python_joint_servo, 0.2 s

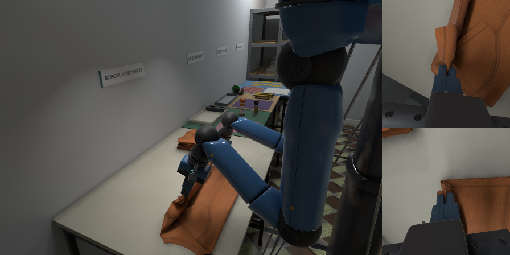R joints -1 -11 120 0 -88 91, 437 -212 56, 35 0 -94, -94 0 -35, 3. L joints -21 -10 131 -9 -103 -67, 402 131 121, 34 3 -94, -93 -9 -34, 4. Torso joints 717. Base. Camera 79 704 619, 42 -83 -37, -90 -44 -3
right.servo_j([-0.013, -0.198, 2.096, -0.003, -1.537, 1.580])
right.gripper.move(0.003)
left.servo_j([-0.361, -0.181, 2.295, -0.158, -1.793, -1.170])
left.gripper.move(0.004)
torso.move(0.717)
base.move(0.000, 0.000, 0.000)

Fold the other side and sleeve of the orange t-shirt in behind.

right.servo_j([-0.014, -0.246, 2.115, -0.002, -1.466, 1.581])
right.gripper.move(0.005)
left.servo_j([-0.421, -0.262, 2.325, -0.210, -1.729, -1.062])
left.gripper.move(0.000)
